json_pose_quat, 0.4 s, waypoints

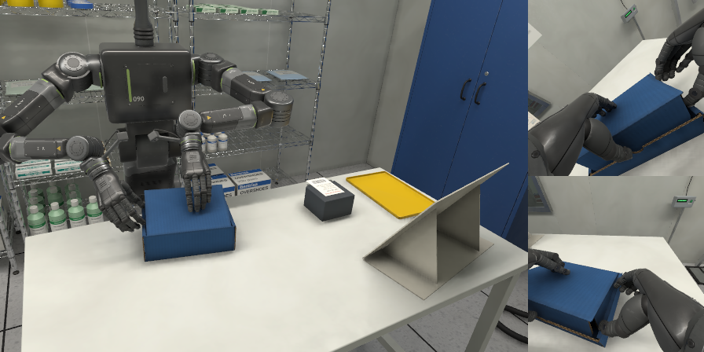R 474 -103 91, 6 58 -81, 99 -13 -2, 68, tips 20 6 124, 22 89 126, 4 89 125, -12 90 122, -28 91 109. L 469 36 105, 17 -2 -98, -98 10 -17, 84, tips 15 -2 125, 21 -100 126, 4 -101 125, -12 -97 122, -27 -97 106. Base. Camera 1394 -167 658, -81 37 -45, 39 92 6
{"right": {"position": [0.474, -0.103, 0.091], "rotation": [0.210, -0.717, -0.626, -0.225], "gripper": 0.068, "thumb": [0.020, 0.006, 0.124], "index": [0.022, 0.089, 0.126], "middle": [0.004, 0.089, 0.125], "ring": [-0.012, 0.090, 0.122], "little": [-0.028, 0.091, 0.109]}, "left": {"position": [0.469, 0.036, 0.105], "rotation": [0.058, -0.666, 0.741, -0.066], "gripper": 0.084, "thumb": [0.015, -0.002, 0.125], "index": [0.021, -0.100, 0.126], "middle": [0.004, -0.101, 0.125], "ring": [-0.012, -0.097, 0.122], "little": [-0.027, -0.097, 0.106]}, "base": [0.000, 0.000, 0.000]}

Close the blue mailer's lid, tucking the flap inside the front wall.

{"right": {"position": [0.461, -0.128, 0.113], "rotation": [0.115, -0.734, -0.645, -0.182], "gripper": 0.092, "thumb": [0.015, -0.009, 0.124], "index": [0.021, 0.101, 0.125], "middle": [0.004, 0.103, 0.125], "ring": [-0.012, 0.101, 0.122], "little": [-0.028, 0.101, 0.104]}, "left": {"position": [0.464, 0.038, 0.092], "rotation": [-0.002, -0.668, 0.744, 0.001], "gripper": 0.074, "thumb": [0.015, -0.007, 0.125], "index": [0.021, -0.097, 0.127], "middle": [0.004, -0.098, 0.125], "little": [-0.028, -0.097, 0.106]}}
